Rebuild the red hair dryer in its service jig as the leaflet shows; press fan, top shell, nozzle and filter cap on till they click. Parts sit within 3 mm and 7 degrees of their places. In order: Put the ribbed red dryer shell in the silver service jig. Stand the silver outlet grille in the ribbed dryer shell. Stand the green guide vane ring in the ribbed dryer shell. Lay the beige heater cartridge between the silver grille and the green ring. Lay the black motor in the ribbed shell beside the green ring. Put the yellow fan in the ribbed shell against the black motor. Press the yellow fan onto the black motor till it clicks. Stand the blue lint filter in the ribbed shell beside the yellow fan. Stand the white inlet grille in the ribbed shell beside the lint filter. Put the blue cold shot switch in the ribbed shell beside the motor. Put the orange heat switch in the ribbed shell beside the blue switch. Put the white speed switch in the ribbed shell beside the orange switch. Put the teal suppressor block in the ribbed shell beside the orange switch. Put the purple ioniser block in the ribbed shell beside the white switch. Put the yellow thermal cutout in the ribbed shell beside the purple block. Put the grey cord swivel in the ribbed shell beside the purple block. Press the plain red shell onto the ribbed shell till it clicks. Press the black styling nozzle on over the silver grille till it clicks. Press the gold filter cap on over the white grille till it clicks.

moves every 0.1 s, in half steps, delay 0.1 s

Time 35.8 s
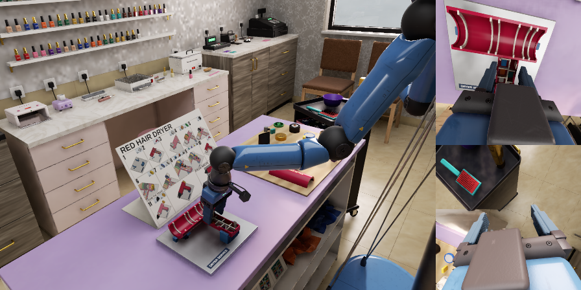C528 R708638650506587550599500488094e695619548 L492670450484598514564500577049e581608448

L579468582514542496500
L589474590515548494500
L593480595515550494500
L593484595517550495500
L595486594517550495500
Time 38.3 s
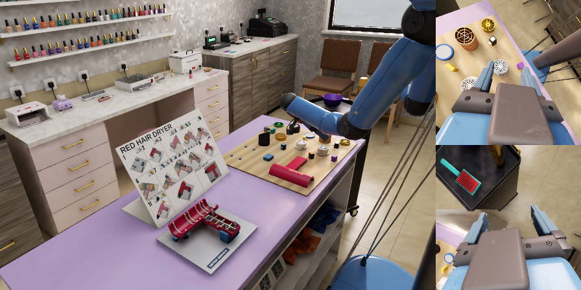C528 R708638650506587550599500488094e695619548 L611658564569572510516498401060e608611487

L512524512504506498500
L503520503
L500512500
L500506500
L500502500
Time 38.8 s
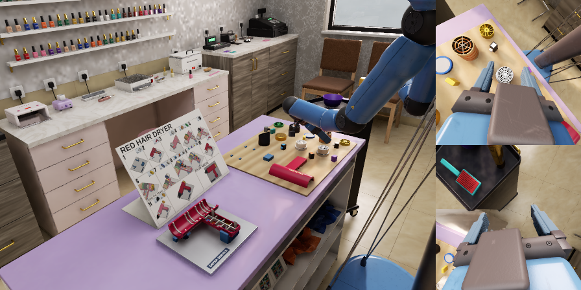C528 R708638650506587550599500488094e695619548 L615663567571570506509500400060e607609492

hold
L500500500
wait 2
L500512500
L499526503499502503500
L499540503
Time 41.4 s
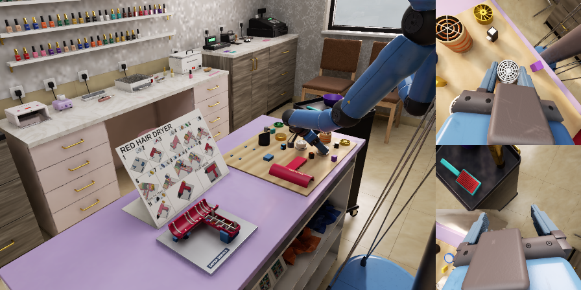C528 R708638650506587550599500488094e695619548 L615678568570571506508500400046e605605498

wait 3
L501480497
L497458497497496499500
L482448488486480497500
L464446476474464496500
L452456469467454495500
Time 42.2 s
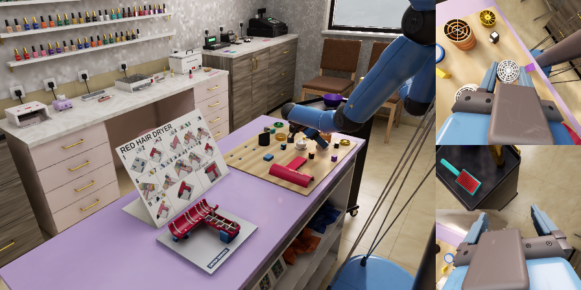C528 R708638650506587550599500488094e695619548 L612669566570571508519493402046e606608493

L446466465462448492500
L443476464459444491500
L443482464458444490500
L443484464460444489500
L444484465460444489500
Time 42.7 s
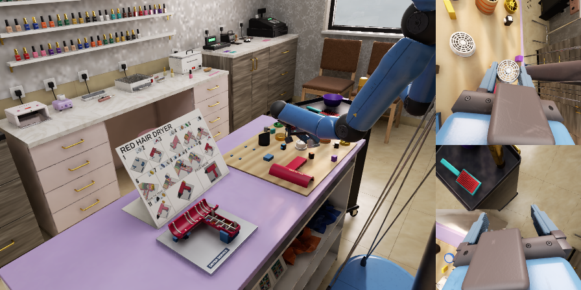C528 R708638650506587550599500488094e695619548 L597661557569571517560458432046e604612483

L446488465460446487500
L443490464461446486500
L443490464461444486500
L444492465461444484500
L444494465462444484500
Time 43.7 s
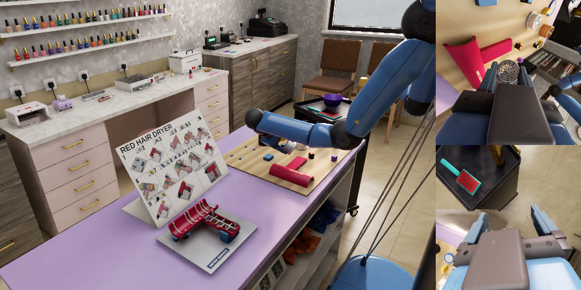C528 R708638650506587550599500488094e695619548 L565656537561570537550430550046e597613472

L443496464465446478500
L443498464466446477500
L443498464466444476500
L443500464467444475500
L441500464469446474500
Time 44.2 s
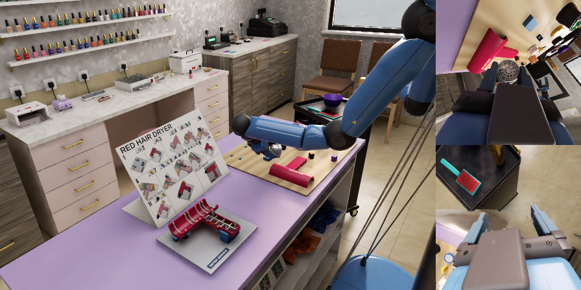C528 R708638650506587550599500488094e695619548 L549656527555570545498447585046e590611469

L441502464468444472500
L441504464468444472500
L444506465471446473500
L446506466473448472500
L450508469476452474500
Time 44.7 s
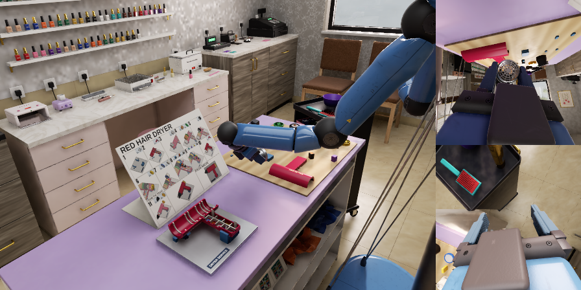C528 R708638650506587550599500488094e695619548 L533657517549570552444480580046e582607465

L461510475481464480500
L472512481487474486500
L484512489492484492500
L493508494497492497500
L497504499
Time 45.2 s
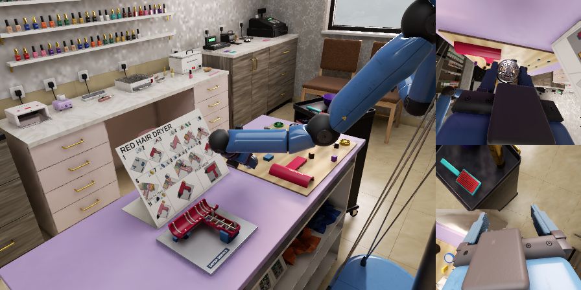C528 R708638650506587550599500488094e695619548 L525660512545570555422500563045e576604463

hold
hold
hold
B500502500
B500507500
B500514500
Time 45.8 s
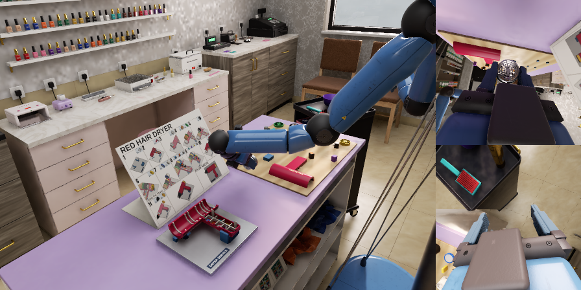C528 R708638650506587550599500488094e695619548 L524660512545570555422500563045e575604463

B500522500
B500530500
B500537500
B500543499
B499548499
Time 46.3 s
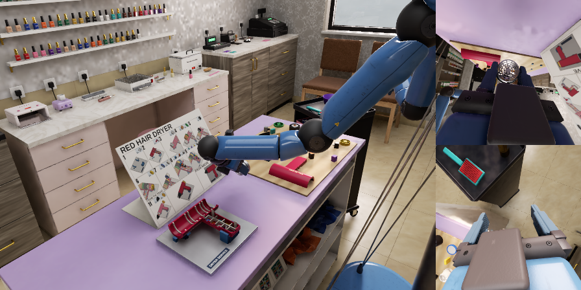C528 R698638638506587550599500488094e687619538 L515660500545570555422500563045e567604453

B499552500
B500555500
B500558499
B499560499
B499560500
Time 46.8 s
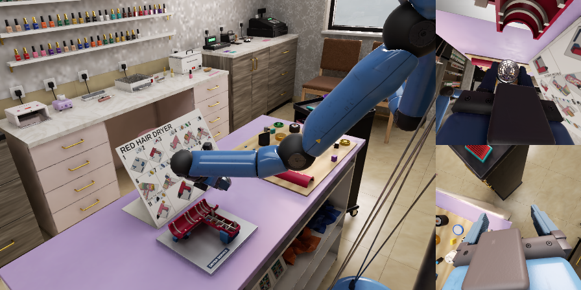C528 R680638614506587550599500488094e669619515 L496660477545570555422500563045e548604430

B500559500
B500558500
B500556500
B500552500
B500547499
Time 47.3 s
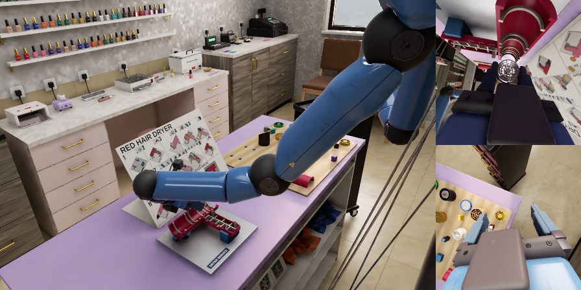C528 R659638589506586550599500488094e649619490 L476660451545570556422500563045e528604405

B499542499
B499536500
B500530500
B500522500
B500515500
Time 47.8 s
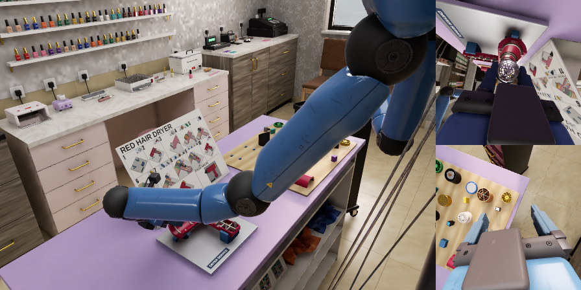C528 R647638573506586550599500488094e635619472 L463660435545570556422500563045e514604388

B500507500
hold
hold
L500506500
L498516494500498500500
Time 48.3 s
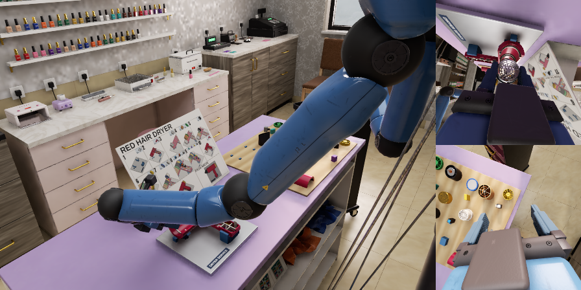C528 R646638571506587550599500488094e633619469 L462660434545570555422500563045e512604385

L495518493
L496514495
hold
L501500502
hold
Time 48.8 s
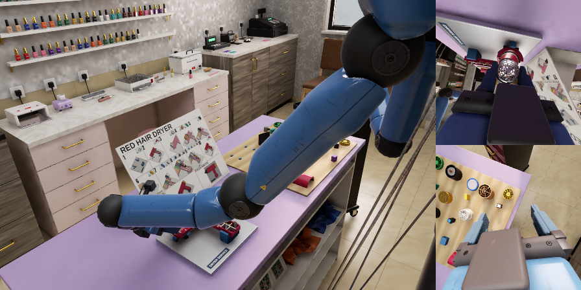C528 R645638571506586550599500488094e633619469 L461664433544570556422500562045e511603384

hold
hold
hold
hold
hold
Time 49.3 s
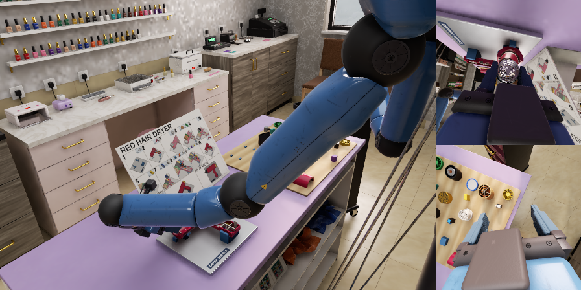C528 R645638571506587550599500488094e633619469 L461664433544570556422500562045e511603385

hold
L502504504
L501510508
L501518506498500501500
L499524503
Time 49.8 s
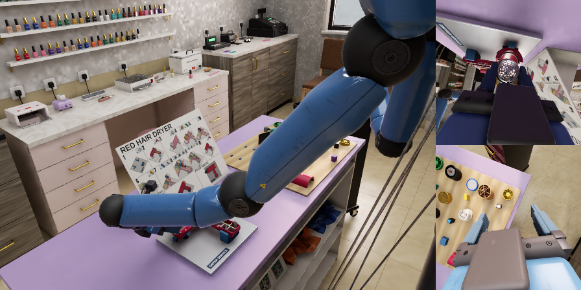C528 R645638571506587550599500488094e633619469 L461666434544570556422500563045e510602385

L500522500
L500516500
L500514500
L500512500
L500510500
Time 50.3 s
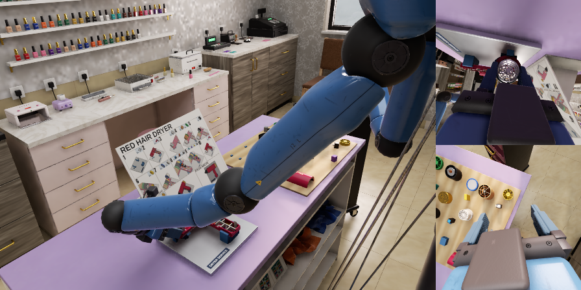C528 R645638571506587550599500488094e633619469 L461671434544571555422500563045e508601386

L500508500
hold
hold
L500500500500500500510
L500500500500500500506
hold
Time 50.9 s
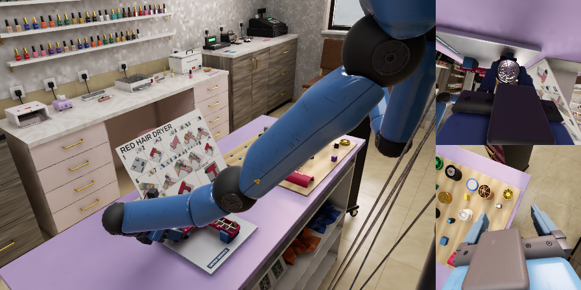C528 R645638571506587550599500488094e633619469 L461672434544571555422500563045e507600386

hold
hold
hold
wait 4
R483490501500496500474 L500480500
R463482501500492500500 L501456497501500502500
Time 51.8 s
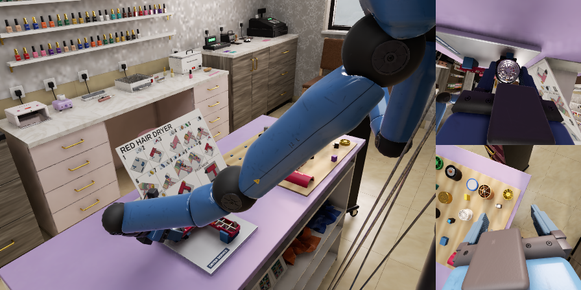C528 R645638571506587550599500488094e633619469 L461672435544571555422500562051e507600386

R434480502497486499500 L498430496501504508500
R408482503497480499500 L498410494502508519500
R388486503497476499500 L497408484498518536500
R377492503497472499500 L494420472494528551500
R373496503496472500500 L489438465488534558500
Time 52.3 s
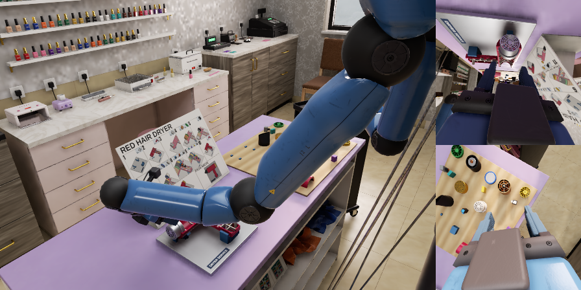C528 R625633572500587549600499503068e630619472 L461653432536577552427488568051e517607384

R371498503496472502500 L489452465484536559500
R371498503498472501500 L489464464481536558500
R373500503497472499500 L488470462479534557500
R373502503496470500500 L488474462478534555500
R373504503496470502500 L489478464477536553500
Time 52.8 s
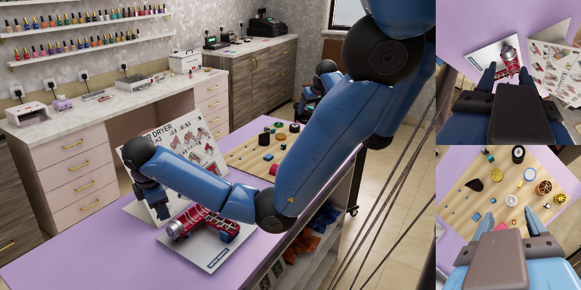C528 R590633573489589545596498529068e622617480 L457640422501595532466470589051e529613383

R373506503498472501500 L489482464477536553500
R373508503498472501500 L489486464475538554500
R373508503497472499500 L489490464476536550500
R373510503496472500500 L490496467479534542500
R374514502496472502500 L492504475482528529500
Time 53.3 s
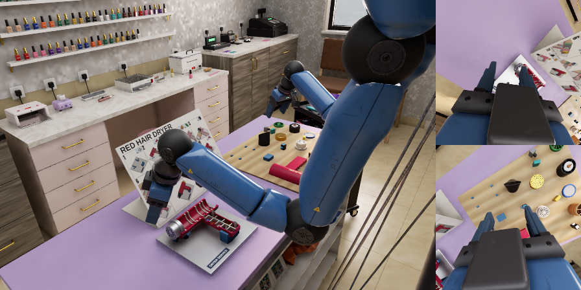C528 R555635573478590538585498553068e609611490 L454636412462591518512486598051e545618380

R376518501498472501500 L495510483484520518500
R383522502498474501500 L497510488490512507500
R397526503498476501500 L500510496496506500500
R425528502498482501500 L501506497
R452526501498490501500
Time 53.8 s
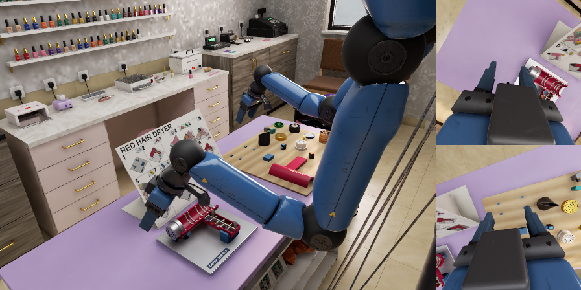C528 R522641573471591529569500572068e593601499 L453638408452586515530500595051e551619377

R477520501500494500500
R492512501
hold
hold
hold
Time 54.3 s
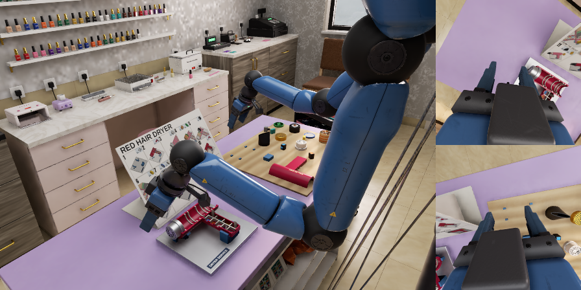C528 R515645574469591526565500576068e589597501 L453638408452586515530500595051e552619377

hold
R500500500 B500496500
B500489500
B500481500
B500473500
B500465500
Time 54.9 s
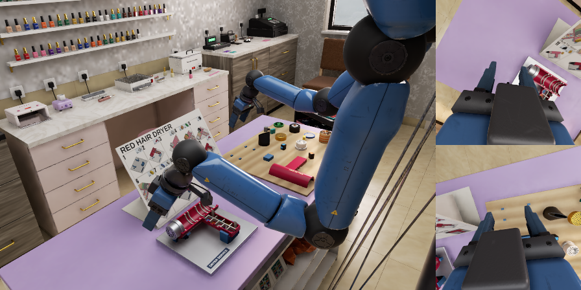C528 R517645576470591527565499576068e592597504 L455638410452586515530500595051e554619381

B500458500
B501453501
B501448501
B500444500
L501500502 B500441500
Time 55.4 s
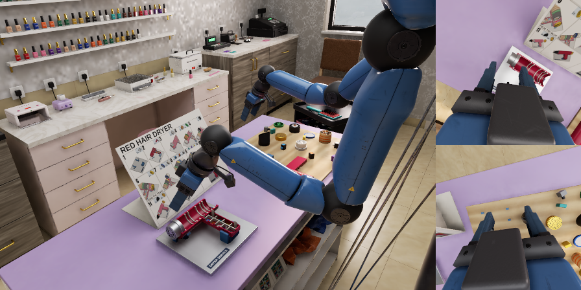C528 R532645595469591527565500576068e606597523 L471638429452586515530500595051e569619399

B500439501
B500439501
B500439500
B501440500
B500442500
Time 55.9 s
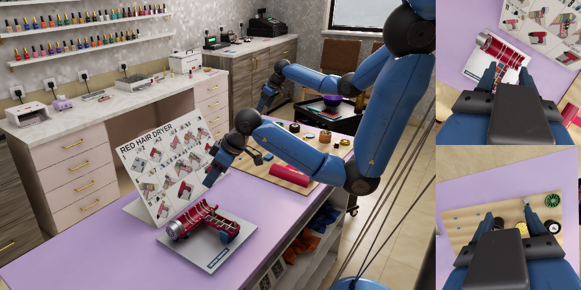C528 R554646621469591526565500576068e627597548 L492638455452586515530500596051e590619425

B500446500
B500450500
B501455501
B500462501
B500469500
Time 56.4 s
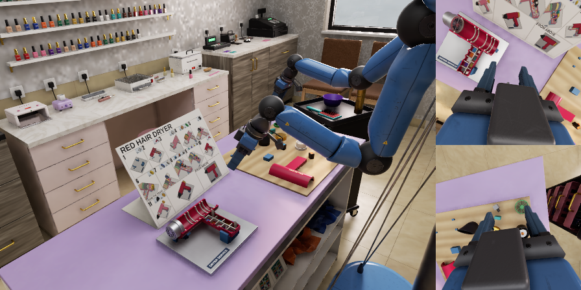C528 R572646644469591526565500576068e645597571 L510638478452586514529500596051e608619447

R496498495500500500500 B500476500
R498498494 B500483500
B500492500
hold
hold
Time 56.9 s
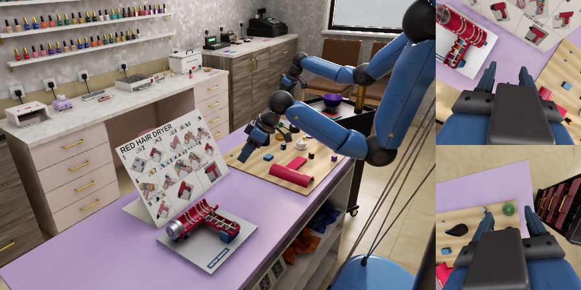C528 R579646653469591526565501576068e653597580 L518638487452586514529501596051e616619457

R497498497
hold
hold
hold
R501504502 L503504501
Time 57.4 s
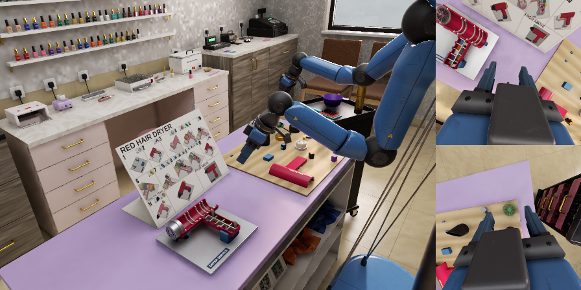C528 R578646652469591526565500576068e652597580 L517638486452586515529500596051e615619456

R499516498e500518500 L499518498e500518500
R499532498e500536500 L499534498e498536501
R499546498e500546500 L499546498e500544500
R500552500e500542500 L498552501e504542498
R501546502e500540500 L501546502e502540499
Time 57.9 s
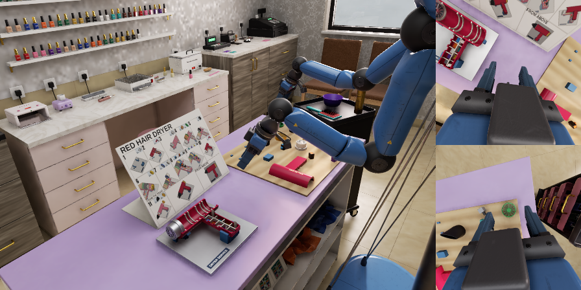C528 R578652652469591526565500576068e652603580 L517645486452586515529500596051e616625456

R501540502e500540500 L503538501e500540500
R502538499e500542500 L502536499e500540500
R501536497e500542500 L499536498e498540501
R499524498e500538500 L499524498e494538502
hold
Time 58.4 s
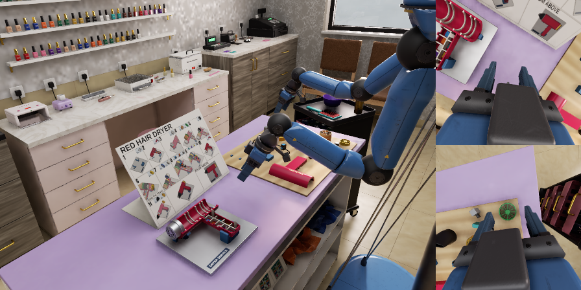C528 R579664653469591526565500576068e652614580 L517657487452586515529500596051e616637456

hold
hold
L502502499
hold
R497500499
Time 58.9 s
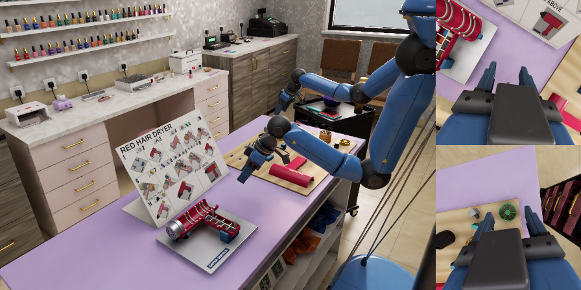C528 R578665653469591526565500576068e652617580 L517658487452586515529500596051e615639456

R489502496
R484506494
R489512496
R497514497
R501512497
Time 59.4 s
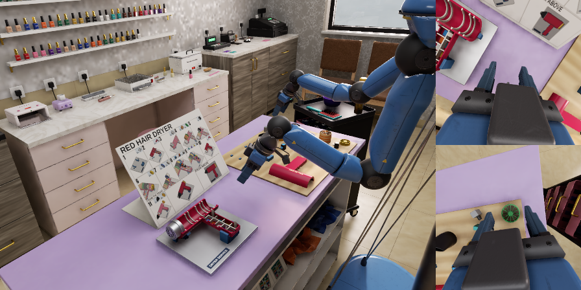C528 R576667652469591526565500576068e651616580 L517658487452586515529500596051e616639456

R500508500
hold
R500502500
hold
hold
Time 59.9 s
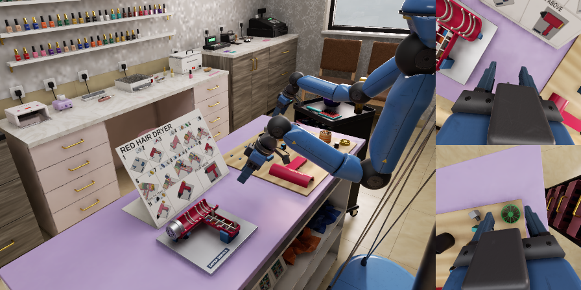C528 R576669652469591526565500576068e651616580 L517658487452586515529500596051e616639456

hold
R503518501
R503536501
R503546501
R501548502
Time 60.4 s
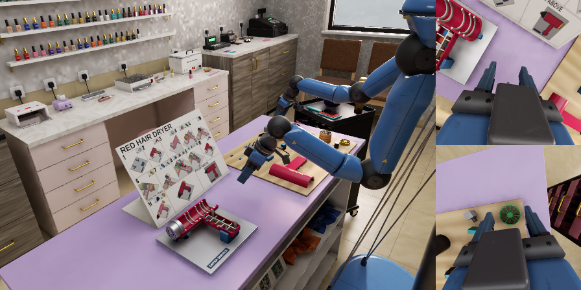C528 R576675652469591526565500576068e651616580 L517658487452586515529500596051e616639456

R500536500
R500520500
R500510500
hold
hold
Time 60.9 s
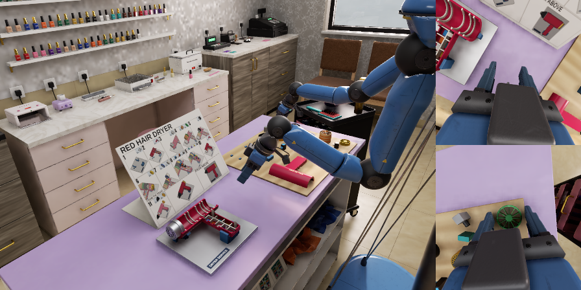C528 R576682652469591526565500576068e650615581 L517658487452586515529500596051e616639456

R502500499500500500460
R502500499500500500460
R500500500500500500460
hold
R500498500500500500460
R502498499500500500490
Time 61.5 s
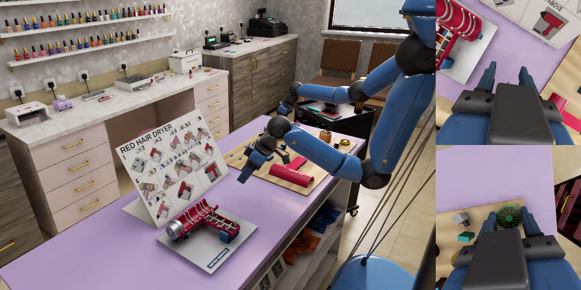C528 R576682652469591526565500576054e650615581 L517658487452586515529500596051e616639456

R502500499500500500490
R500500500500500500490
hold
hold
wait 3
R501480497 L500500500500500500476
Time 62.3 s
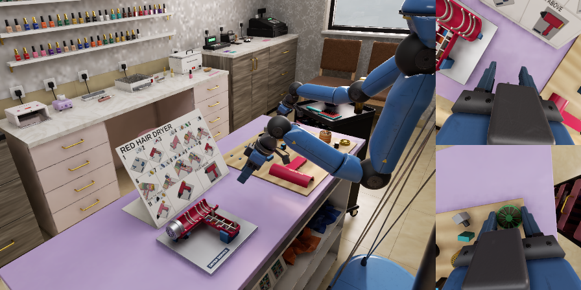C528 R576682652469591526565500576054e651615581 L517658487452586515529500596051e616639456

R498456494
R489434479496504502500
R479420457492510501500
R467424429487518501500
R456434408482524503500
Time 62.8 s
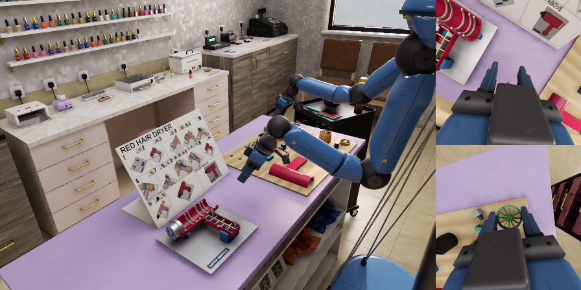C528 R574669647469592525567503574054e651617578 L517658487452586515529500596037e615639456

R448448394480526504500
R446458390480526504500
R445464387478528505500
R442468386476528506500 L501496502
R442474386478528505500 L502478506504502498500
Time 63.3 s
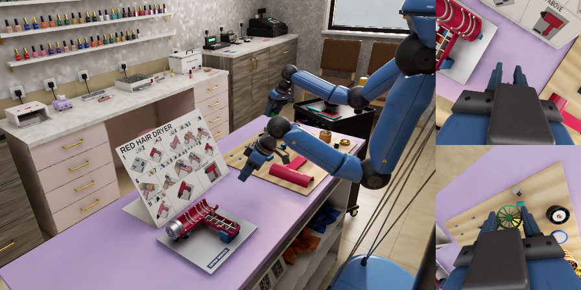C528 R561655619470594516583517554054e644618568 L517658487452586515529500596027e615639456

R444478385478528505500 L501460513507504497500
R443480383478528505500 L504452529517506493500
R442482386478528505500 L506452543524510490500
R442486386476528506500 L505458552527514486500
R443490383476528506500 L505466557530514485500
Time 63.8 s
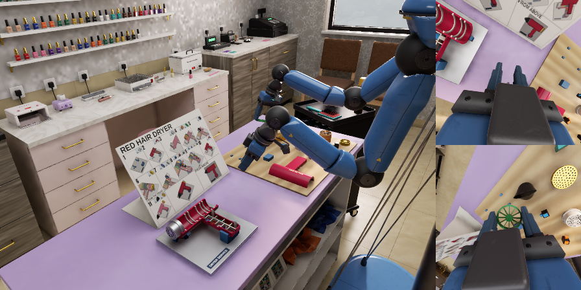C528 R545649587469595505592529525054e635615558 L518649493457586527534488593027e610638458

R441490384478528505500 L507472558533514486500
R442494386478528505500 L509476557533514486500
R446498390479526507500 L509480555530514485500
R451504401481524506500 L507484556530514485500
R462508427486520504500 L507488556533514486500
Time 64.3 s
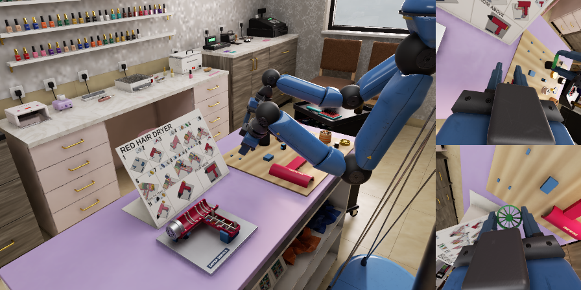C528 R529647556464593494593535493054e627609547 L520641508474579556541457580027e601636459

R474510450490514502500 L509490555533514486500
R486510473 L509492555531512487500
R494510487496502502500 L509498555531512487500
R498506496 L509512555528512488500
L506524554522510491500
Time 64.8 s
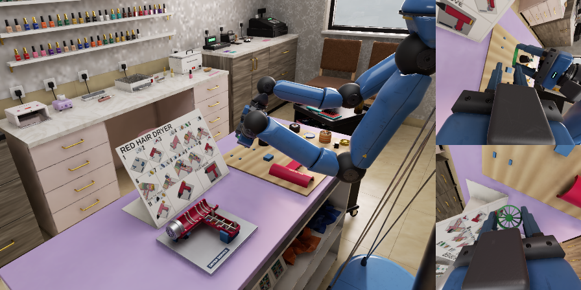C528 R522650543462592491591536480054e624606542 L522639524492561579542430558027e598635460

L502528549
L500528546504502498500
L502522534
L501514523
L500506511
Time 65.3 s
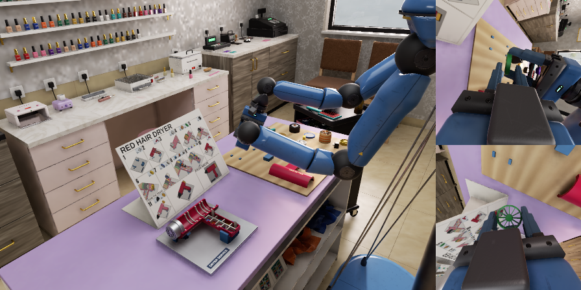C528 R522650543461592490591536480054e624606542 L522646537500552585541423548027e597634463

hold
hold
hold
hold
L502500499500498500472
L502502499501496497500
